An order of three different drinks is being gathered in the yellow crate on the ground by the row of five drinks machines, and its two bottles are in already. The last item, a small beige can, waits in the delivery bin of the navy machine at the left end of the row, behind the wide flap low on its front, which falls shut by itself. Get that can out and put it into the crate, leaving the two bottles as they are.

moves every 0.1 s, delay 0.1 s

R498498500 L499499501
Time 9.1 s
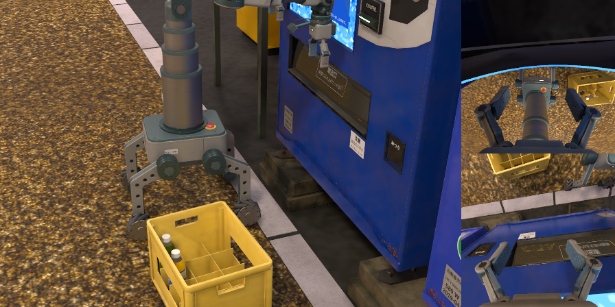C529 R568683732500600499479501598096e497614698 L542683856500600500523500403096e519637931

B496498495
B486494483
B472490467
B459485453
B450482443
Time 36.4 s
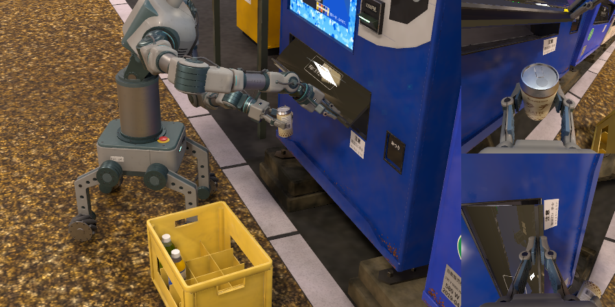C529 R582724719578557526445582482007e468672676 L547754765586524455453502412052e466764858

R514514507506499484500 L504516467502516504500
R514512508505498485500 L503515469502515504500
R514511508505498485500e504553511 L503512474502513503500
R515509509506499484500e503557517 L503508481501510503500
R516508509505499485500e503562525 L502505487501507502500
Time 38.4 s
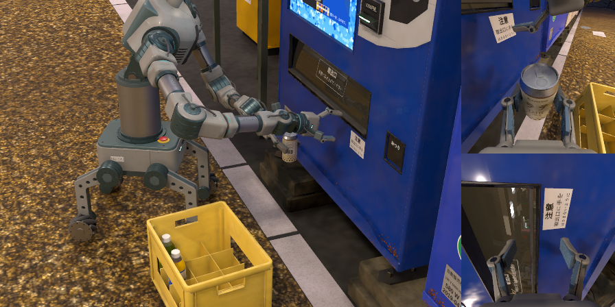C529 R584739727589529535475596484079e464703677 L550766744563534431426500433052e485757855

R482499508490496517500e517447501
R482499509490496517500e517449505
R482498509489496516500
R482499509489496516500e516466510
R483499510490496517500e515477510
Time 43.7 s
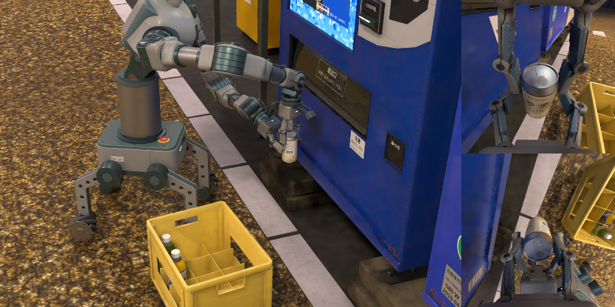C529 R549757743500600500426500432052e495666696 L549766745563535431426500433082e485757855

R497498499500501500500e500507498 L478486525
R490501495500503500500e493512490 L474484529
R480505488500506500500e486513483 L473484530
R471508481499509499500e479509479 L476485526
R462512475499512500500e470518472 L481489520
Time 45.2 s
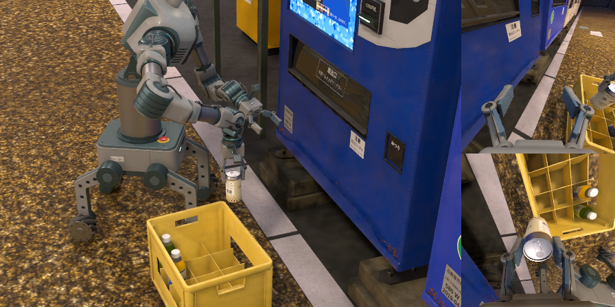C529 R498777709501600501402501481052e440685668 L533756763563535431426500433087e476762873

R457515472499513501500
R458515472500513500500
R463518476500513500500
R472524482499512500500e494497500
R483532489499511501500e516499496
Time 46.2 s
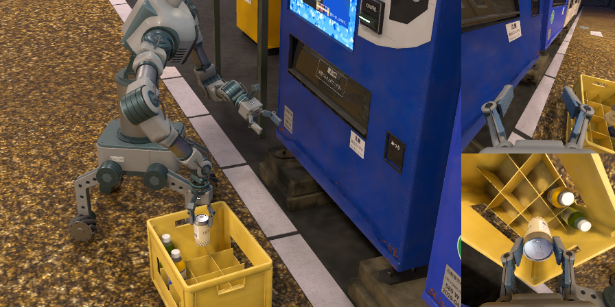C529 R471812691500600500404500527052e431689668 L533756763563535431426500433087e476762873

R499532502500507500500
R501521501499505500500
R499511500499503500500
hold
hold
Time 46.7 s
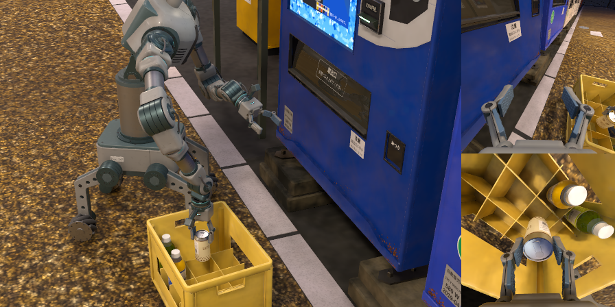C529 R471826691500600500407500536052e442700670 L533756763563535431426500433087e476762873

R500497501
hold
R500501500
R499506498
R499515497
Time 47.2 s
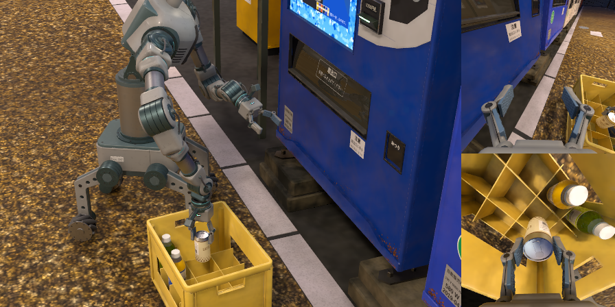C529 R471827691500600500407500536052e442700670 L533756763563535431426500433087e476762873

R499525497
R499533498500501500500
R499536499
R499535500500500500500e521530517
R500531501e520528518
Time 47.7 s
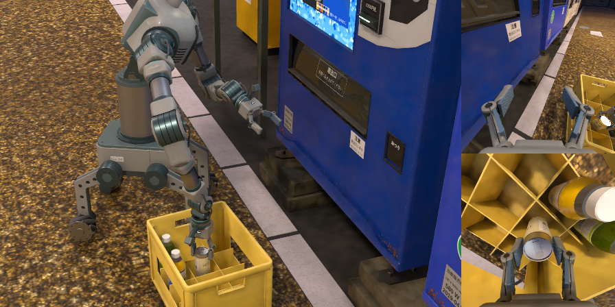C529 R471843689500600500407500537052e450712675 L533756763563535431426500433087e476762873

R500526501
R499522501
R499517500
R500510500
R500504501
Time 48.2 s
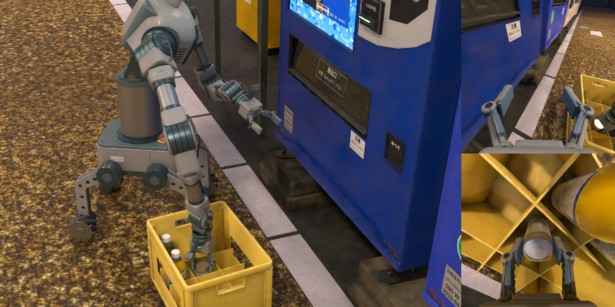C529 R471858689500600500407500536052e457725684 L533756763563535431426500433087e476762873

hold
hold
hold
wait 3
R498496501
hold
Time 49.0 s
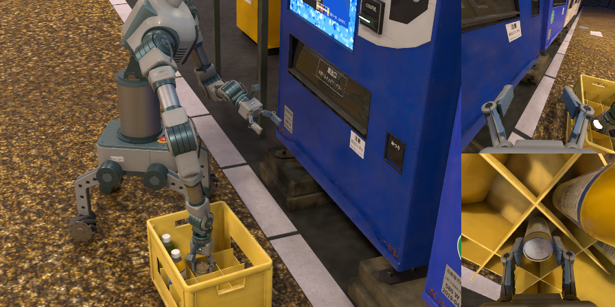C529 R471860689500600500407500536052e458726685 L533756763563535431426500433087e476762873

hold
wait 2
R499498502
R499499502
R499500502
R499500501
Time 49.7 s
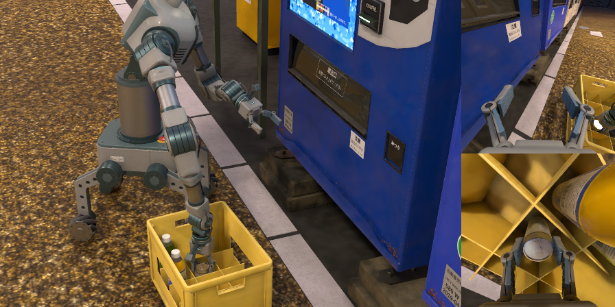C529 R471860689500600500407500536052e458727685 L533756763563535431426500433087e476762873

R499500501
R499500501
R499500502e499505503
R499500501e497505503
R499497501e505501502
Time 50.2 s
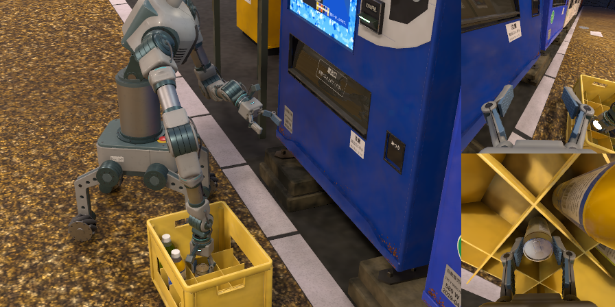C529 R471862689500600500407500536052e458728686 L533756763563535431426500433087e476762873

hold
hold
hold
hold
hold
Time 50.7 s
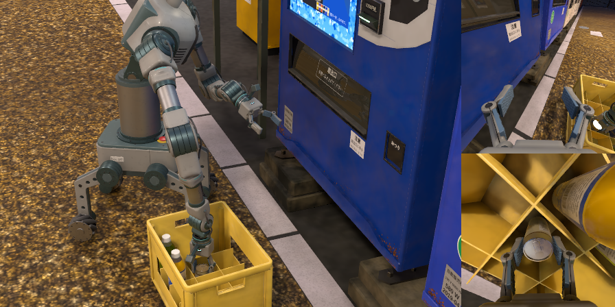C529 R471862689500600500407500536052e458728686 L533756763563535431426500433087e476762873

R499497501500500500510
R499497501500500500507
hold
hold
R499496501
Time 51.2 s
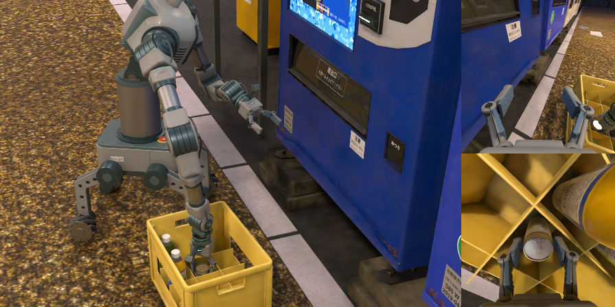C529 R471861689500600500407500536059e458728686 L533756763563535431426500433087e476762873

R499491501
R499484501
R498476502
R499468502
R500460501
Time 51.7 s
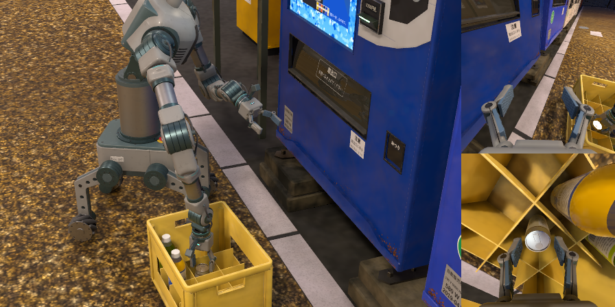C529 R471856689500600500407500536059e455723682 L533756763563535431426500433087e476762873

R499455501
R499451501
R499450501500500500500
R499450501
R499450500
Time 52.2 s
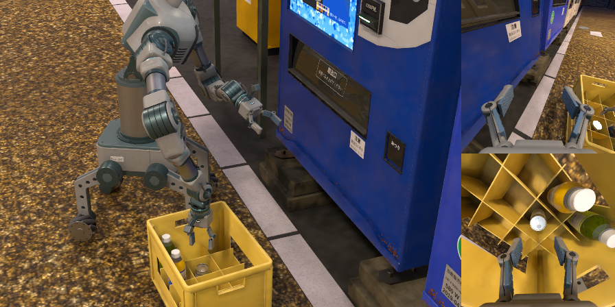C529 R471832689500600500407500537059e444704671 L533756763563535431426500433087e476762873

R499451500
R499458501
R500470501
R500483501
R500492501
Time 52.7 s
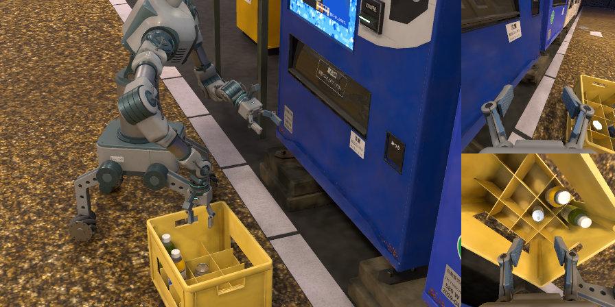C529 R471808689500600500407500537059e429689668 L533756763563535431426500433087e476762873

hold
hold
R499499500
hold
hold
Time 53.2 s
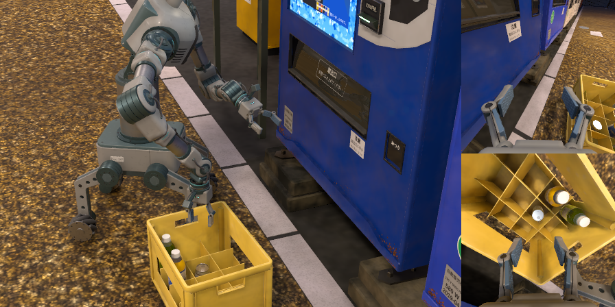C529 R471808689500600500407500537059e428689668 L533756763563535431426500433087e476762873

hold
hold
hold
hold
hold
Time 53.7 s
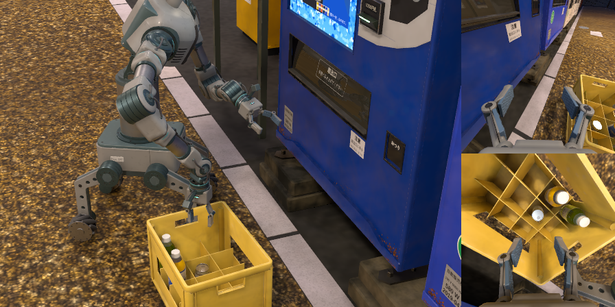C529 R471808689500600500407500537059e428689668 L533756763563535431426500433087e476762873

hold
hold
hold
hold
hold
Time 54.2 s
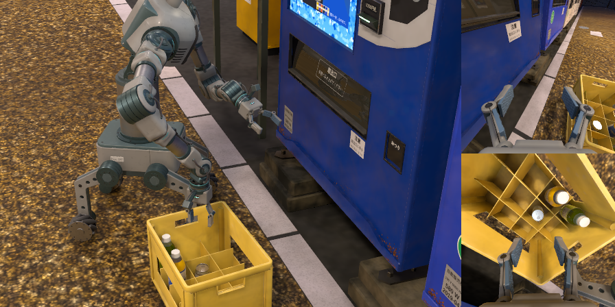C529 R471808689500600500407500537059e428689668 L533756763563535431426500433087e476762873

done
